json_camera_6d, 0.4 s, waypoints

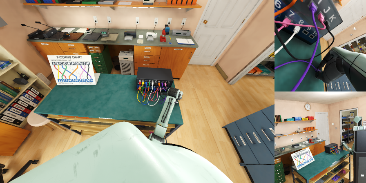R 352 88 852, 22 71 67, 56 -65 51, 0, tips 19 43 148, 21 71 150, 8 52 82, -13 49 73. Base. Head 59 52. Camera 1606, 0 -62 -79
{"arm": {"position": [0.352, 0.088, 0.852], "rotation": [-0.797, -0.266, 0.543, 0.563, -0.653, 0.506], "gripper": 0.000, "thumb": [0.019, 0.043, 0.148], "index": [0.021, 0.071, 0.150], "middle": [0.008, 0.052, 0.082], "ring": [-0.013, 0.049, 0.073]}, "base": [0.000, 0.000, 0.000], "head": [1.030, 0.907]}

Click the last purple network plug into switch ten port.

{"arm": {"position": [0.350, 0.091, 0.841], "rotation": [-0.845, -0.203, 0.495, 0.481, -0.693, 0.537], "gripper": 0.000, "thumb": [0.020, 0.052, 0.146], "index": [0.023, 0.061, 0.148], "middle": [0.008, 0.052, 0.077], "ring": [-0.013, 0.050, 0.069]}, "base": [0.000, 0.000, 0.000], "head": [1.017, 0.907]}
